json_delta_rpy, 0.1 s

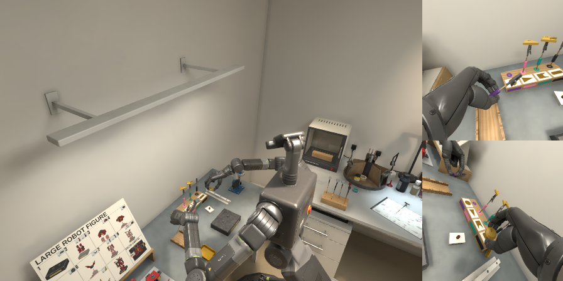R 504 -127 896, 23 23 -95, 69 64 33, 28, tips 15 26 124, 24 68 125, 7 70 125, -10 41 61, -21 40 55. L 494 168 883, 14 -48 -87, -99 -14 -8, 8, tips 16 -35 124, 24 -59 125, 6 -59 125, -10 -42 58, -21 -40 53. Base. Camera -230 941 1961, 50 -72 -48, -82 -57 0

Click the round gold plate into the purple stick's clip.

{"right": {"position": {"x": 3.6, "y": 12.0, "z": 7.2}, "rotation": {"roll": 0.4, "pitch": -0.1, "yaw": -1.0}, "grip": 0.14}, "left": {"position": {"x": 7.0, "y": -3.7, "z": 4.5}, "rotation": {"roll": -3.9, "pitch": -0.5, "yaw": 0.1}, "grip": 0.00}}
